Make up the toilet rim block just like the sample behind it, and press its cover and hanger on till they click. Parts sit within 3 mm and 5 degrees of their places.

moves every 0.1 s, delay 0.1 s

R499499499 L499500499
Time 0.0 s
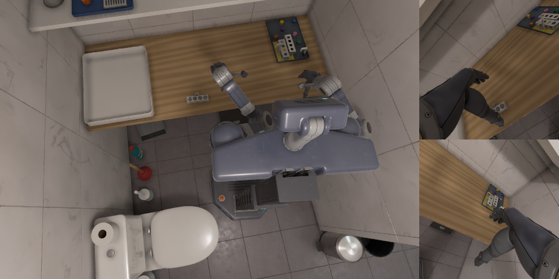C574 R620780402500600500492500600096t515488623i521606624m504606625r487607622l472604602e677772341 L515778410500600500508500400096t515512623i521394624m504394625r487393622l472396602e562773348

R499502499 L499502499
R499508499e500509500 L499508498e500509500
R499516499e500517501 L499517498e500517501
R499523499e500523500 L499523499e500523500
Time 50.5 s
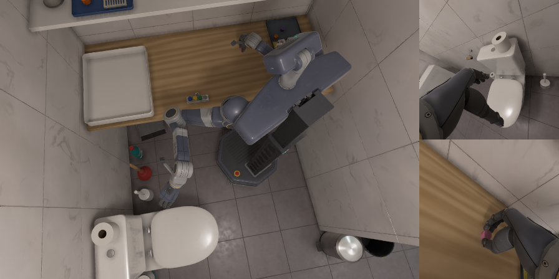C574 R548829494500600500485500599018t515530624i524562626m507564625r490543556l478542551e619815446 L454800267500600500563500577096t515512623i521394624m504394625r487393622l472396602e459778353

R458500453500495500500e472496508
R460500450500495501500e470496507
R462499449500495501500e468495505
R465499448499495500500e465494502
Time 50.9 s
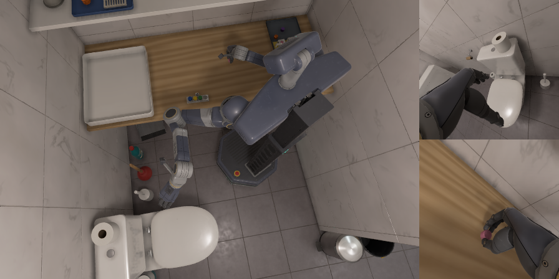C574 R529829473500600500478500598018t515530624i524562626m507564625r490543556l478542551e607814449 L454800267500600500563500577096t515512623i521394624m504394625r487393622l472396602e459778353

R466500446499496500500e463493499
R467500445500496501500e461492496
R468500445500495501500t503514496m499494498e459490493
R468499445499495500500
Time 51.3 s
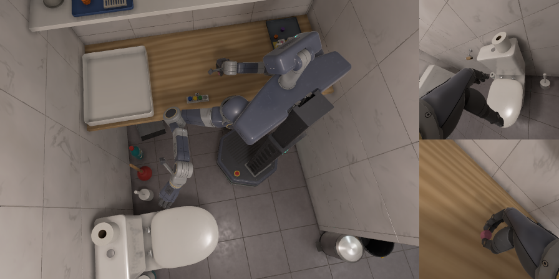C574 R514829449500600500472500596018t515530624i524562626m507564625r490543556l478542551e591811449 L454800267500600500563500577096t515512623i521394624m504394625r487393622l472396602e459778353

R467499445499496500500
R467501446500497501500
R471505453500498501500
R475510462
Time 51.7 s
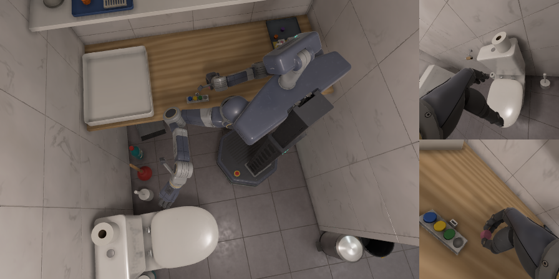C574 R499830426500600500467500595018t516530624i524562626m506564625r490543556l478542551e572806442 L454800267500600500563500577096t515512623i521394624m504394625r487393622l472396602e459778353

R483513476
R491512488e492496494
R497507496
Rt501514496
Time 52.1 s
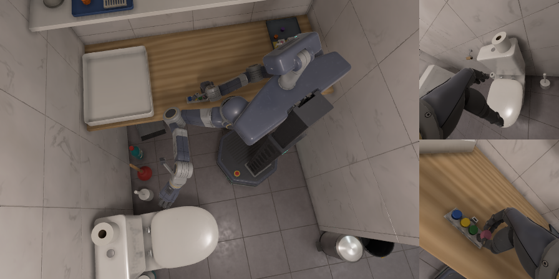C574 R493835416500600500467500594018t516530624i524562626m506564625r490543556l478542551e564803435 L454800267500600500563500577096t515512623i521394624m504394625r487393622l472396602e459778353

hold
hold
hold
hold
R502499501
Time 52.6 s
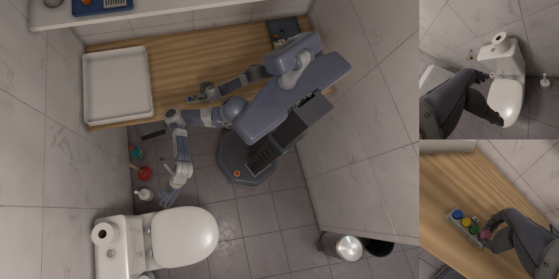C574 R493835416500600500467500594018t515530624i524562626m506564625r490543556l478542551e564803435 L454800267500600500563500577096t515512623i521394624m504394625r487393622l472396602e459778353

hold
R502499500
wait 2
R502503499
R502508498501499499500
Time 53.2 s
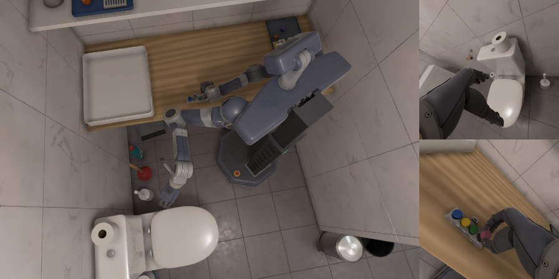C574 R493835416500600500467500594018t515530624i524562626m506564625r490543556l478542551e565803435 L454800267500600500563500577096t515512623i521394624m504394625r487393622l472396602e459778353

R501510498
R501509499500500500500t500514496i498491497
R502508500
R502507500
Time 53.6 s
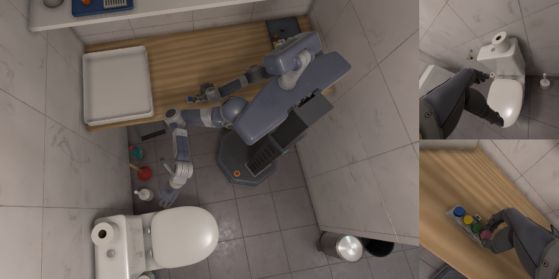C574 R493839416500600500466500594018t515530624i524562626m506564625r490543556l478542551e565804434 L454800267500600500563500577096t515512623i521394624m504394625r487393622l472396602e459778353

hold
hold
R501499500
hold
Rt501511497i499494498m500496499
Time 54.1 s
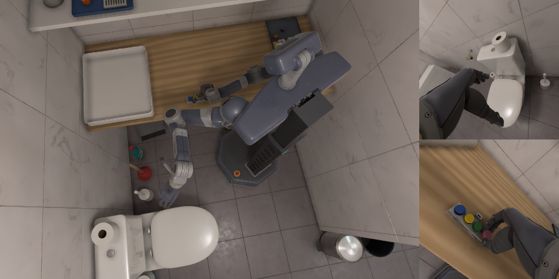C574 R493841416500600500466500594018t514530624i524562626m506564625r490543556l478542551e566805434 L454800267500600500563500577096t515512623i521394624m504394625r487393622l472396602e459778353

Rt500504499i500498499m500498499
R501498500t500499500i500501500m500501500
R501497500t500498500i500502500m500502500
R502495500t500497500i500503500m500503500
